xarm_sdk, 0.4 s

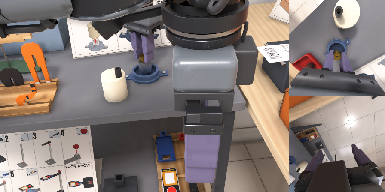R 518 -128 179, 0 0 -100, 0 -100 0, 94. L 399 267 65, 0 0 -100, -81 58 0, 23. Base. Camera 503 -359 409, -14 79 -60, 99 12 -8
right.set_servo_cartesian([518.3, -128.4, 178.9, -180.0, 0.0, 0.0])
right.set_gripper_position(850)
left.set_servo_cartesian([399.3, 267.4, 65.3, 180.0, -0.3, -125.5])
left.set_gripper_position(209)
base.move(0.0, 0.0, 0.0)

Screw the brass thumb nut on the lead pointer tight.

right.set_servo_cartesian([518.5, -128.6, 179.0, -180.0, 0.0, 0.0])
left.set_servo_cartesian([400.4, 267.3, 65.4, 180.1, 0.2, -176.2])
left.set_gripper_position(1)
